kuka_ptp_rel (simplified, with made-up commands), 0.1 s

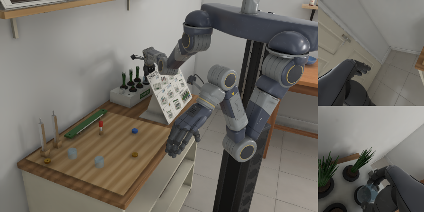R joints 100 53 9 30 -24 -49 28, -88 -827 115, 0 0 -100, -59 -81 0, 36, tips 16 21 124, 24 72 125, 7 71 125, -10 41 58, -22 41 52. L joints -13 26 2 126 -8 -115 5, 428 145 325, 0 0 -100, -100 0 0, 96, tips 15 12 123, 21 -106 124, 4 -106 125, -13 -107 122, -28 -104 102. Torso joints 775. Base. Camera 959 704 835, -54 -71 -45, -81 58 5

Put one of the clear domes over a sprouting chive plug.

R: GRIP(21.0)
R: SET_thumb({thumb_x 0.6, thumb_y -2.4, thumb_z 0.8})
